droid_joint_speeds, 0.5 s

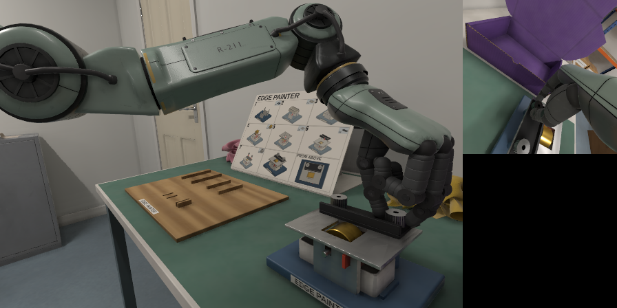R joints 32 55 47 -33 -88 63, 673 -487 98, 0 2 -100, -15 -99 -2, 7, tips 21 37 149, 22 74 149, 9 53 84, -13 50 75. Torso joints 576. Camera 310 -566 251, 68 70 -20, 71 -70 -7

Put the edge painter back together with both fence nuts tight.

[0.00, 0.00, -0.01, 0.00, 0.00, 0.00, 0.89, -0.027, -0.032, 0.007, 0.012, 0.031, 0.007, 0.000, 0.000, 0.000, 0.000, 0.000, 0.000, 0.000]
